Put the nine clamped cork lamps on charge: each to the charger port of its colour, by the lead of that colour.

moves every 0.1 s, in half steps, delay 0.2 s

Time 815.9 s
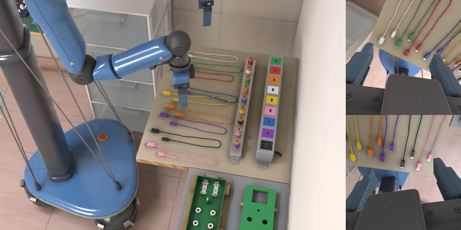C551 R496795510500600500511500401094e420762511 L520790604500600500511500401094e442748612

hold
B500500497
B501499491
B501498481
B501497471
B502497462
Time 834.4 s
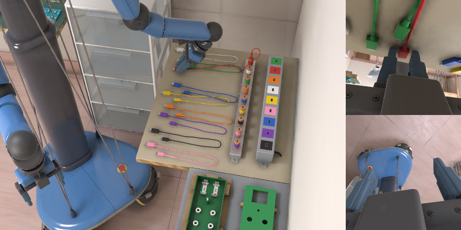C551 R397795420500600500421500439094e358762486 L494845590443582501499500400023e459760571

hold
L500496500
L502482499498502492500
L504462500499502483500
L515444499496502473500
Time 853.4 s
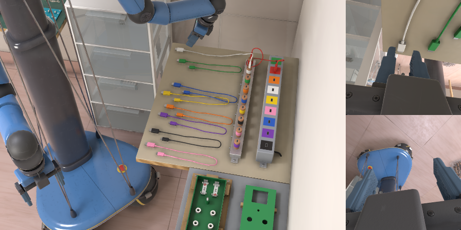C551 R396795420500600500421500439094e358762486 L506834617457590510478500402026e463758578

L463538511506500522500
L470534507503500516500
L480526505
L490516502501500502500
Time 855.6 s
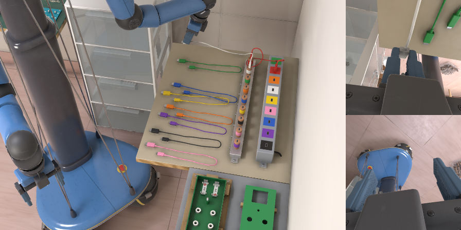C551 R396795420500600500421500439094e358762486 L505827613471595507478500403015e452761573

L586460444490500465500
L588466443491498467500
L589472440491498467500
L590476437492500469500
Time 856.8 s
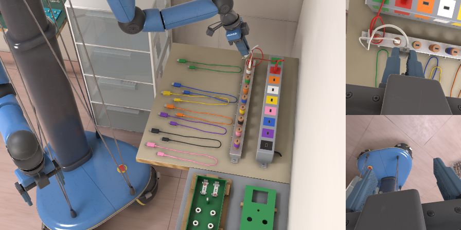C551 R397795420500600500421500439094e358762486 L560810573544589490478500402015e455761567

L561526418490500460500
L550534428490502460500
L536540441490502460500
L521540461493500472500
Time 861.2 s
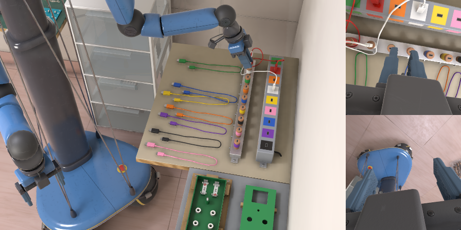C551 R397795420500600500421500439094e358762486 L557809560537592491478500402020e455761565

L410524572511500546500
L415536569510500544500
L420548565510500544500
L426560559510500544500
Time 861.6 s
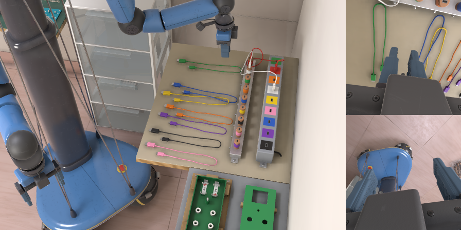C551 R396795420500600500421500439094e358762486 L537811575504600499479500402020e455761567

L439568549510500540500
L457570536508500536500
L476560520507502530500
L489544510505502520500
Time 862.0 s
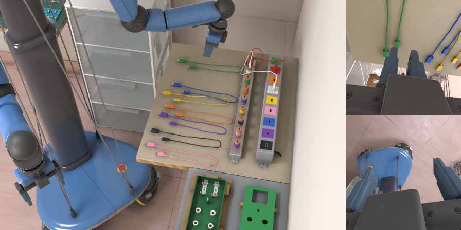C551 R396795420500600500421500439094e358762486 L521824588473596505479500402020e458760569

L496526502503500512500
L498510501
hold
hold
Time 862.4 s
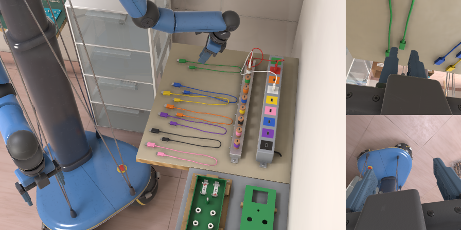C551 R397795420500600500421500439094e358762486 L517834591457590509479500402020e467757571

hold
L484516503501500506500
L466532507502498514500
L460538510505498520500
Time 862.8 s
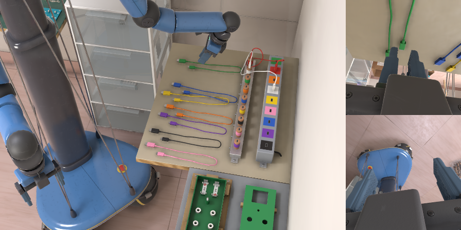C551 R396795420500600500421500439094e358762486 L517834591457590509479500402020e468757571

L465536510505498520500
L474530506502498513500
L486522502
L494512501
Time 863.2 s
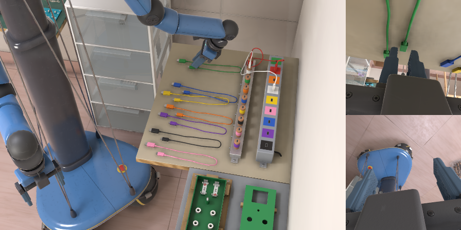C551 R397795420500600500421500439094e358762486 L509842592445583511480500402020e472755572

hold
hold
hold
L500500500500500500480
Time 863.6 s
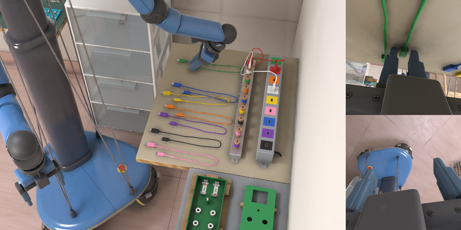C551 R397795420500600500421500439094e358762486 L507845593444582511481499402020e474754572

hold
hold
hold
hold
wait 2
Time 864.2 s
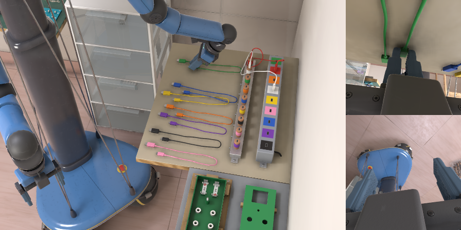C551 R397795420500600500421500439094e358762486 L507845593444582511481499402012e474754572

hold
L500492500500500496500
L502478499498500486500
L506466495495500476500
L514456491494500468500
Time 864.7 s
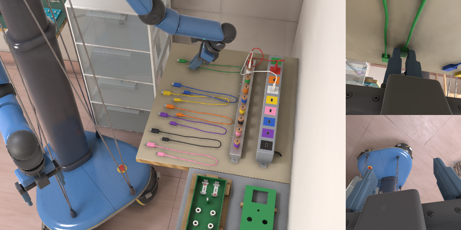C551 R397795420500600500421500439094e358762486 L508844593446584511480500402011e472755572

L525448484490500460500
L542446476489502454500
L556450469490502451500
L567454464488500451500
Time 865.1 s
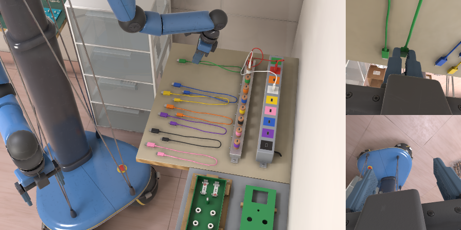C551 R396795420500600500421500439094e358762486 L512833590471595505480499402011e455761569

L576460460488500451500
L581466455489500450500
L582474454489500450500
L582480454488500451500
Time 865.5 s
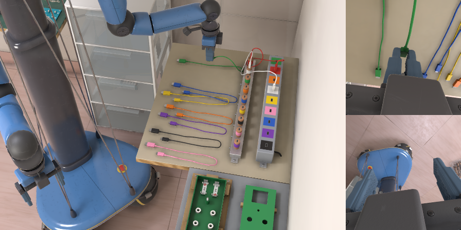C551 R397795420500600500421500439094e358762486 L527824582507600498479499402011e446762567

L581486455489502450500
L577494457489502450500
L570502460489502448500
L562508466489500448500
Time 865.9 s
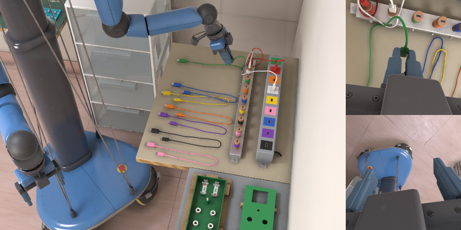C551 R396795420500600500421500439094e358762486 L545820572543590490478500402011e442763565

L547514473488500452500
L531518481489502459500
L517520490494500468500
L509520496498498481500
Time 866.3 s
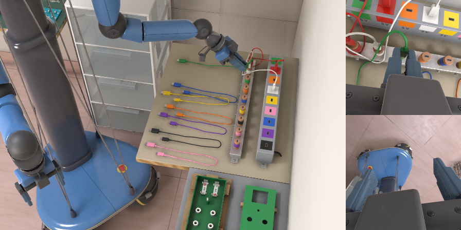C551 R397795420500600500421500439094e358762486 L558822565572567483478499403011e439763565

L505516497498500492500
L502508499
hold
hold
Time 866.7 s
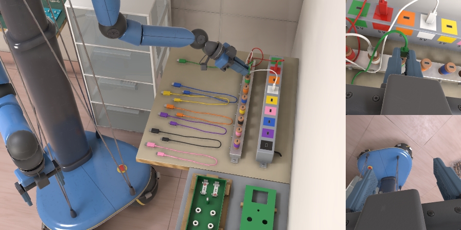C551 R396795420500600500421500439094e358762486 L560825564580557482478500403011e439763565

hold
L500506500
L501512502
L501514502
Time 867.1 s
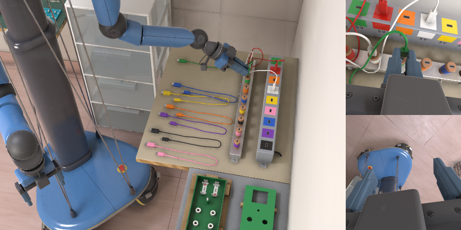C551 R396795420500600500421500439094e358762486 L560826564580557482478500403011e439763565

L498516501
L498520501
L498526501
L498534501
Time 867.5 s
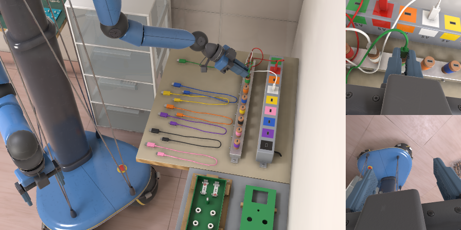C551 R396795420500600500421500439094e358762486 L560828564580557482478500403011e440763565

L500538500
L500534500
L498526501
L498512501502500508500
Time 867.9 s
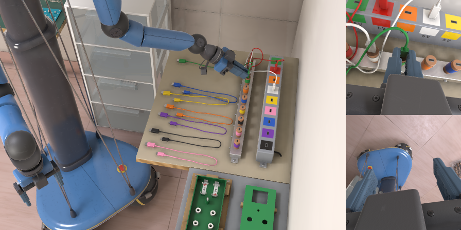C551 R396795420501600500421500439094e358762486 L560830564582554481478500403011e442763565

L498498501
L498496501
hold
hold
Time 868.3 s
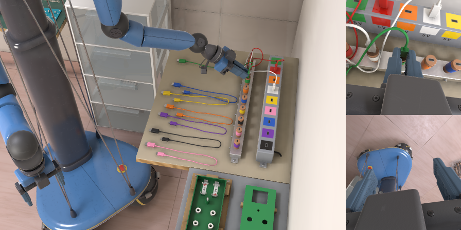C551 R397795420500600500421500439094e358762486 L560830564580557482478500403011e440763565

L500496500500498500515
hold
hold
hold
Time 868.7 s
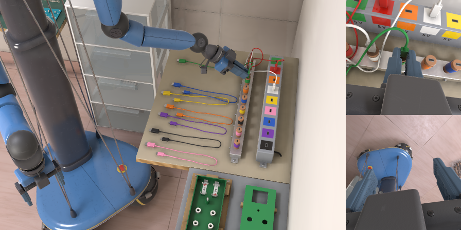C551 R397795420500600500421500439094e358762486 L560830564580558482478500402011e441763565

hold
L498498501
L496498502
L486490504500502500500
